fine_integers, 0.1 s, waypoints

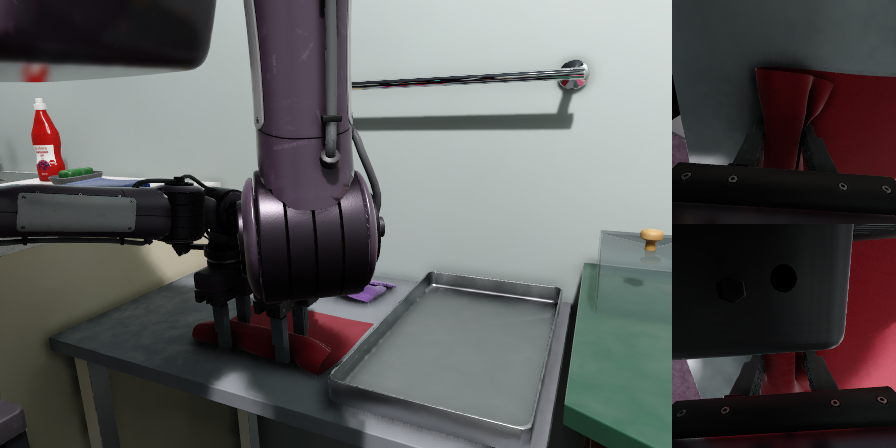R 370 -9 737, 0 -1 -100, 100 -3 0, 41. L 373 102 736, 0 0 -100, 100 -4 0, 39. Base. Camera -218 -392 1104, 86 44 -25, 44 -90 -4
36991,-916,73682,22462,21890,-47,4143,37297,10169,73597,-22613,-21801,16,3866,0,0,0

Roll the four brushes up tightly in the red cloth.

36986,-850,73681,22514,21907,-60,3558,37298,10164,73592,-22577,-21798,12,3274,-57,-27,0
